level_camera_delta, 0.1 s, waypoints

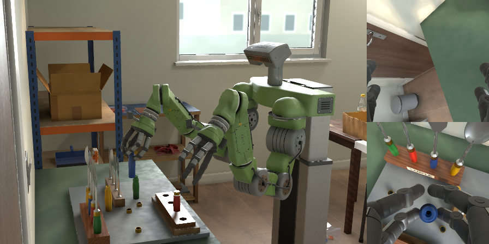R -195 489 1607, -45 82 -36, -63 0 78, 3, tips 18 -11 144, 18 8 143, -18 18 146, -18 -17 146. L 20 425 1248, -53 68 -50, 7 63 78, 126, tips 18 74 147, 18 -74 147, -18 -74 147, -18 74 147. Base. Camera 745, 0 22 97, 100 -1 0

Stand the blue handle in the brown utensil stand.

R550526500500498499501t500500500i500500500m500489496r500511496 L501499501500501500500 B500500500
